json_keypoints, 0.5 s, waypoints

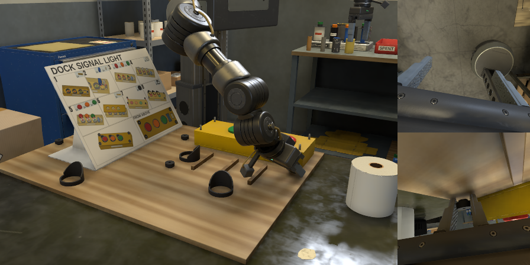R 590 -309 29, 8 72 -68, -99 11 0, 23. L 321 462 284, 0 0 -100, 0 -100 0, 110. Base. Camera 1096 -1083 458, -71 62 -34, 66 75 0
{"right": {"points": [580.3, -395.9, 110.7, 611.6, -311.5, 28.5, 568.7, -306.5, 28.6]}, "left": {"points": [321.4, 462.2, 403.7, 321.3, 397.1, 283.7, 321.4, 527.1, 283.7]}, "base": [0.0, 0.0, 0.000]}

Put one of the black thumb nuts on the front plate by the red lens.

{"right": {"points": [581.1, -395.4, 111.2, 618.2, -311.9, 28.4, 562.3, -305.6, 28.9]}, "left": {"points": [320.9, 462.5, 403.9, 320.9, 397.4, 283.9, 320.9, 527.4, 283.9]}}
